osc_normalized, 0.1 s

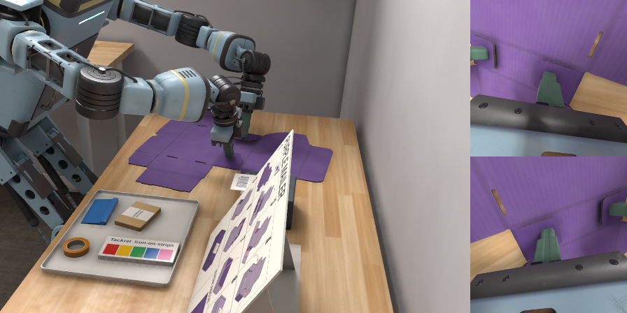R 600 -135 23, 5 33 -94, 13 93 34, 0. L 618 7 22, -5 -34 -94, 11 93 -34, 0. Base. Camera 814 -1404 656, -14 88 -45, 98 18 4

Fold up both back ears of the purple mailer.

[-0.006, -0.064, 0.086, -0.118, 0.017, 0.007, 1.00, 0.008, 0.053, 0.086, 0.113, -0.012, 0.001, 1.00, 0.000, 0.000, 0.000]
